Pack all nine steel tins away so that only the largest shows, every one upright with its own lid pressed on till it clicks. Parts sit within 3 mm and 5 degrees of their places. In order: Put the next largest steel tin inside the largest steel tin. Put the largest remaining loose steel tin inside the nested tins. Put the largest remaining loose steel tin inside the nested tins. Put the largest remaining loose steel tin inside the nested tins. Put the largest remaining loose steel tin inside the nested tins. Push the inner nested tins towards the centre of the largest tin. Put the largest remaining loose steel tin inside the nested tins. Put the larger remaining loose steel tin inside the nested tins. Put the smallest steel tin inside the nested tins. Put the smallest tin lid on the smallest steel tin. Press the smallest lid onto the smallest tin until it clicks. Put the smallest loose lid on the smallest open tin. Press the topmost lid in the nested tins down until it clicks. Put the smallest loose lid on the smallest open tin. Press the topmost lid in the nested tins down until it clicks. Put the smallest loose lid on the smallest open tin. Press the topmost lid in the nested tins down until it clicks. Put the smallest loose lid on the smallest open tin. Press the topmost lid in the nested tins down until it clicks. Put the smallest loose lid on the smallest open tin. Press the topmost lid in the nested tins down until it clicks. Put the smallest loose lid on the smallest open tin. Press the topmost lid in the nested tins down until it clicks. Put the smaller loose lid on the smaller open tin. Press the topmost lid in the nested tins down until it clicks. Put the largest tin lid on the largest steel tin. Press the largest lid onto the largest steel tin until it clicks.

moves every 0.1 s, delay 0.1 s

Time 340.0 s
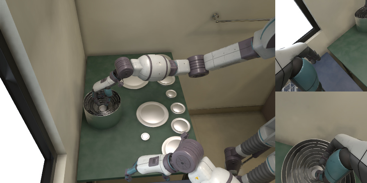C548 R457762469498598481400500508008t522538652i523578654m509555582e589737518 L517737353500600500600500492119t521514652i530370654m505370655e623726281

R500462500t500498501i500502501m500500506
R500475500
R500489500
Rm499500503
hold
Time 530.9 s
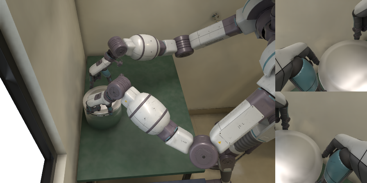C548 R452752492503600493402502481060t519502654i521609657m509556579e572730556 L456753444501600509600499498064t517498654i520384656m509444578e574736382

hold
hold
R500500498500499501500 L499501502
R499499498501499501500 L499501503501500500500
R499499499 L499502504502500501500
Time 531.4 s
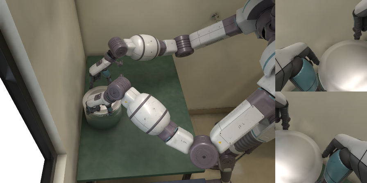C548 R452753492502600493402500481060t519502654i521609657m509556579e572730556 L456753444500600509600500498064t517498654i520385656m509444578e574737382

R499500499501500500500 L499502503
L499502503
L499500502501500500500
hold
hold
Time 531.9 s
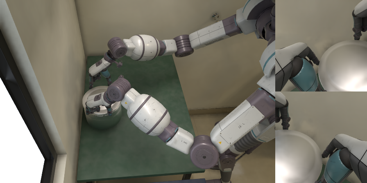C548 R452753493502600495402501481060t519503654i521609658m509556579e571730556 L455754444500599510600501498064t517498654i520385656m509444578e575737382

R501502497 L501503502
R501504497 L501505502
R501507497 L501507502
R501506498 L500506502
hold
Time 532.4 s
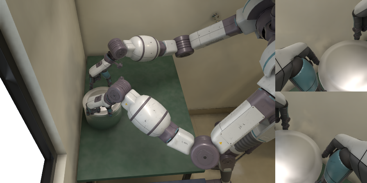C548 R452755493502600495402501481059t519503654i521609658m509556579e572730556 L456756444500599511600501498064t517498654i520385656m509444578e576738382

R501501497
Ri501503499
L500499502
R500500498
R500499501t502498500i501506499m500499503 L499498499t504499500i502501500m500501503
R499498503t502492500i501512498m500500507 L499496497t504506500i502495499m500501507
